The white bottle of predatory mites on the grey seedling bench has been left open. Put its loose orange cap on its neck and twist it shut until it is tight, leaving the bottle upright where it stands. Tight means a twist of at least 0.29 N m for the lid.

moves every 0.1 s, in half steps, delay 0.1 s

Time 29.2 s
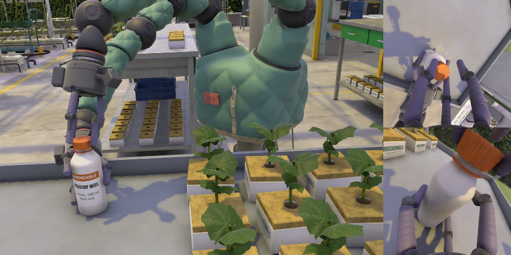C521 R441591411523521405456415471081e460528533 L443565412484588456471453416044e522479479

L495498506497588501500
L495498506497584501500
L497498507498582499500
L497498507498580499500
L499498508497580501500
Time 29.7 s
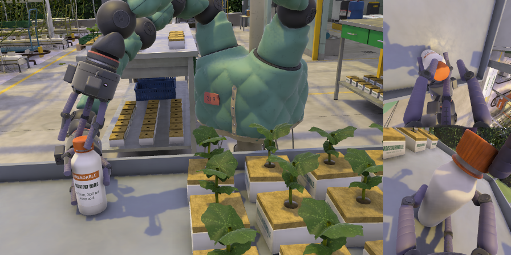C521 R441591411523522405456415470081e460528533 L441565413462588473428453448044e531474474

L499498508499582502500
L499498508499582502500
L499498506499576502500
L500498509497566501500
L501498507497546501500
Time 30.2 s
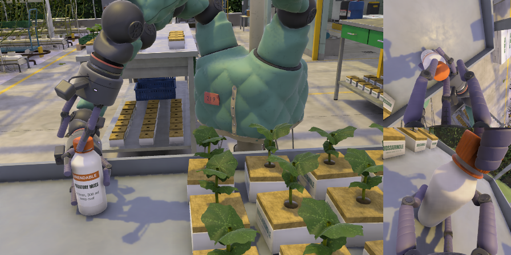C521 R441591411523522405456415470081e461528533 L441565414453588497412453493044e533479469

hold
hold
hold
hold
hold
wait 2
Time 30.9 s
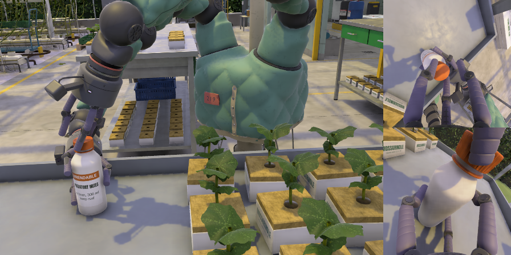C521 R441591411523521405456415470081e461528533 L441565415453588504412453507044e532483468

hold
hold
hold
L502498501500500500515
hold
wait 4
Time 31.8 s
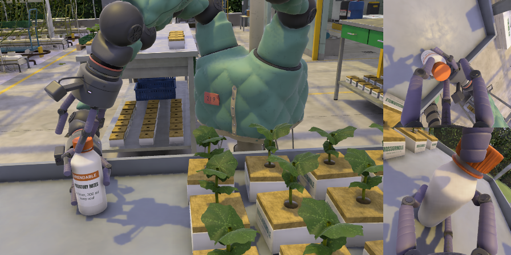C521 R441591411523521405456415471081e460528533 L441566415453588504412453507059e532483468

L500496504500494500500
L501496503500482500500
L500496500500462500500
L501496498500440500500
L502494496500426500500
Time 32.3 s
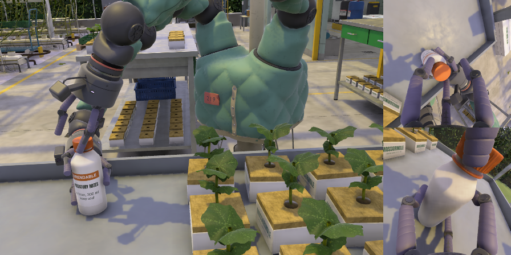C521 R441591411523521405456415471081e460528533 L441566414453588498412453496059e533481468

L503494497500420500500
L504494495500420500500
L503494497499422502500
L503494497499422502500
L503496497500420500500
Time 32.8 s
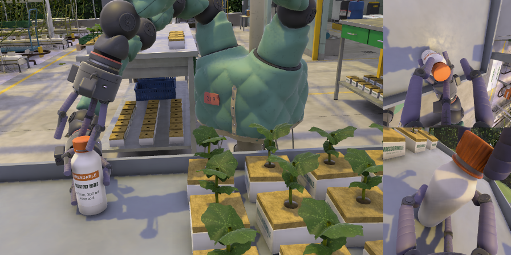C521 R441591411523521405456415471081e460528533 L442566413461588474427453450059e532475473

L504496495500414500500e458512520
L506496496500406500500
L510496498498402499500
L509496500498402499500
L509494500497418501500
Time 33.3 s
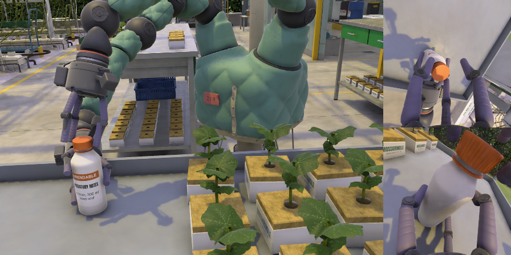C521 R441591411523521405455415471081e460528533 L443566412484589457470454417059e525476478

L508496501499440502500
L505496502500466500500
L505496502500484500500
L503498503
hold
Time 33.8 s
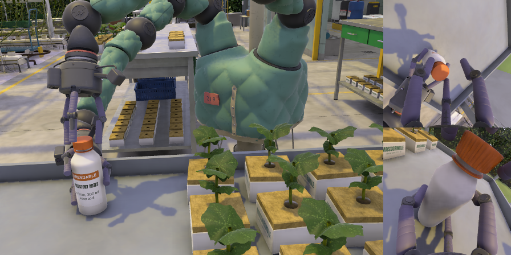C521 R441591411523521405455415471081e460528533 L443565412499588453499453412059e517483481

hold
L502498501500502500477
hold
L502496501500504500500
hold
hold
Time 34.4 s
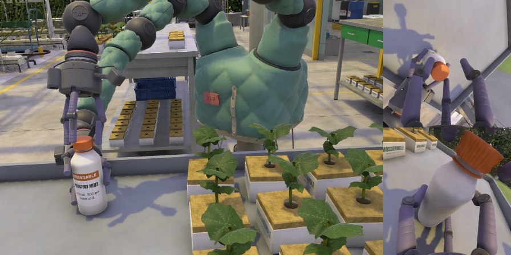C521 R441591411523521405455415471081e460528533 L443566412498588453498453412059e517483481

L503496503500500500500
hold
L503498503500502500500
L501498503500512500500
L499498502500528500500
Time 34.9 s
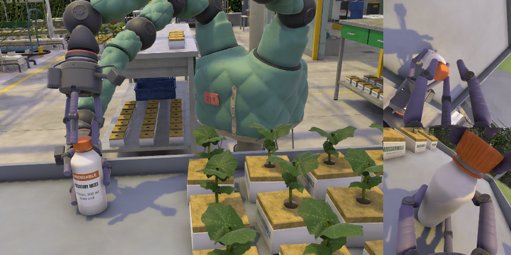C521 R441591411523521405456415471081e460528533 L443565412498588453498453412045e518482481

L497498503500552500500
L496498505498574499500
L496498505498586499500
L495498506497592501500
L497498507499588502500
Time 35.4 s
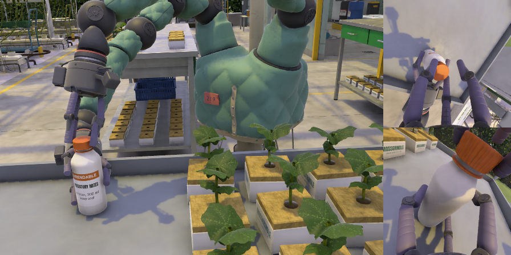C521 R441591411523521405456415471081e461528533 L442565412481588457466453419045e524476478

L497498507497584501500
R501496503 L498498505498580499500
L498498505498578499500
L499498506500576500500
L499498506499568502500
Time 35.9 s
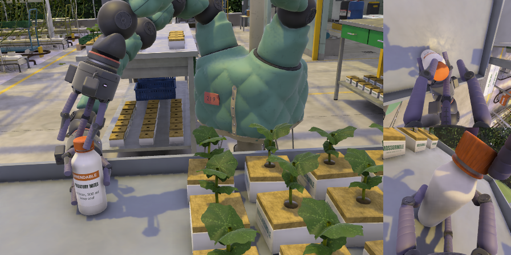C521 R441591411523522405456415470081e461528533 L441566413460588475426453452044e532474473

L501498507499562502500
L501498507497558501500
L501498507498556499500
R500496504497498497504 L501498507498554499500
L504498506500550500500
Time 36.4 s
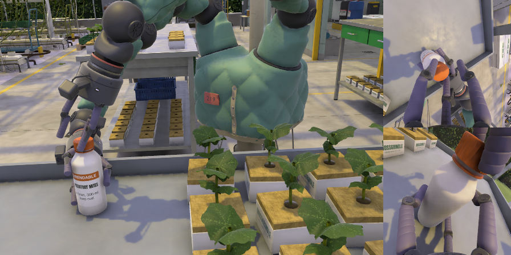C521 R441591411521522405456415471080e461528533 L441566414453588494413453487045e533478469

L504498506500536500500
L505498504
R502496505499496497500
L505498502498506499500
hold
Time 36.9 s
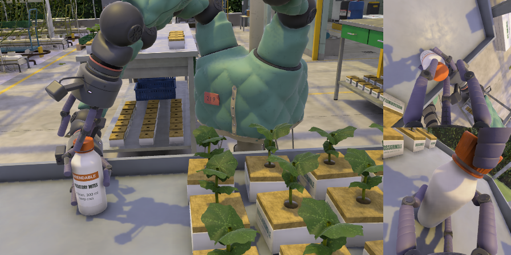C521 R441591410521521405456415471080e461528533 L441566415452588503412452505044e532483468

hold
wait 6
R502496505499496497522 L504498502498504499525
hold
hold
hold
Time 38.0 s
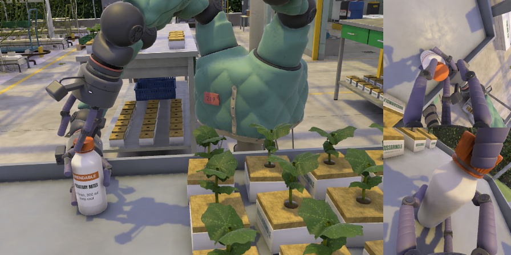C521 R441591411522522405456415471082e461528533 L441566415452588503413452506052e533482468

hold
R500492504
R500492504 L502494505
R499484513 L505488504
R496472524 L509474504
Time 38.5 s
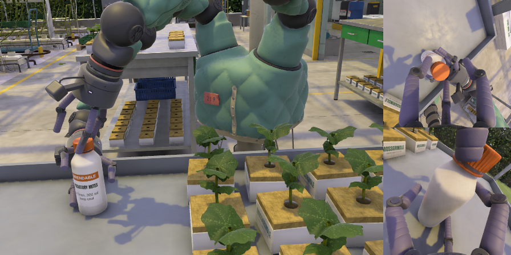C521 R441591411523521405456415471102e460528533 L441566415452588504412452507069e533483468

R489452548 L518450504
R485436572 L528430506
R481430590 L537418510
R480434598 L541418516501500498500
R481444595 L540424518
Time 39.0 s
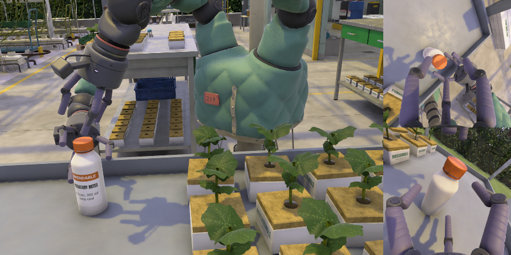C521 R438581422522521405456415471102e456515540 L446555415452588503413452507069e537475469

R481454586 L536436518
R487466567 L530452516
R492478547 L521468512
R497486527 L514480508
L506490505
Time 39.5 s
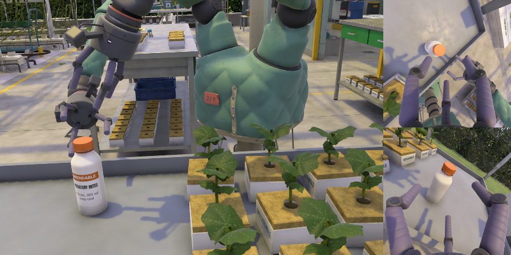C521 R435574437523521405456415471102e452502551 L452544418453588504412453507069e544464472

hold
hold
hold
hold
hold
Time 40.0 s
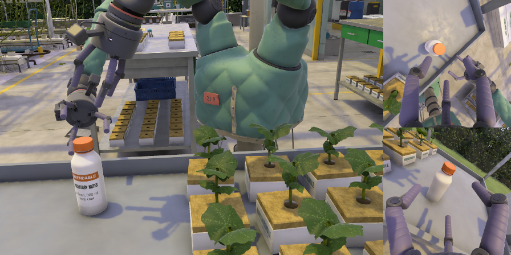C521 R435573438523521405456415471102e451501552 L452544418453588504412453507069e544464472

hold
hold
hold
hold
hold
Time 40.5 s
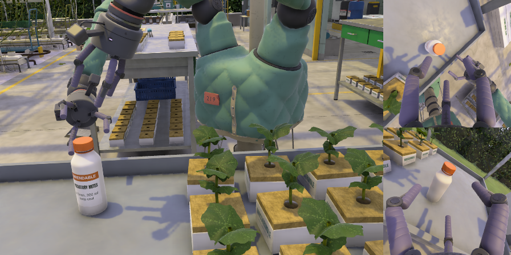C521 R435573438523521405456415471102e451501552 L452544418453588504412453507069e544464472

done
